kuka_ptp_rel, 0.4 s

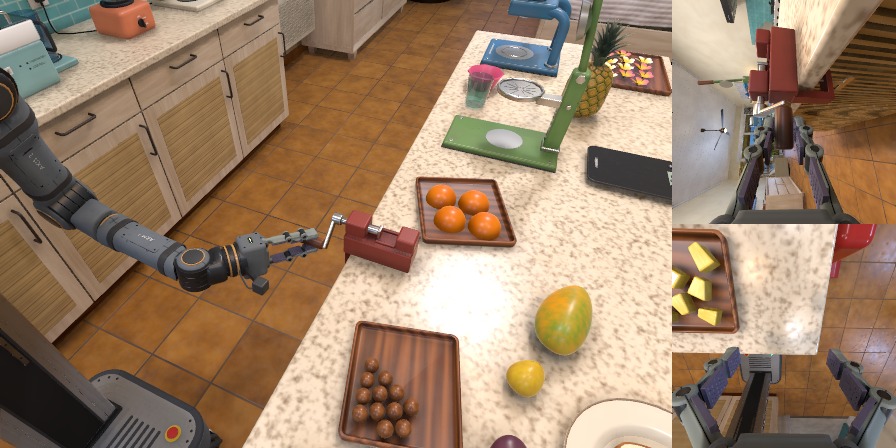R joints 54 0 58 0 -112 0, 640 -219 104, 0 0 -100, 0 -100 0, 106. L joints -16 11 104 -73 -52 5, 486 434 30, 65 75 -12, 1 -16 -99, 24. Torso joints 777. Camera 782 -64 651, -30 65 -70, 91 41 -1

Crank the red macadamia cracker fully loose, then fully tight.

R: PTP_REL {A1 -0.51, A2 0.29, A3 1.06, A4 0.32, A5 -0.44, A6 -0.13}
L: PTP_REL {A1 -0.81, A2 14.68, A3 -2.99, A4 10.94, A5 -0.99, A6 5.75}
L: GRIP(19.5)
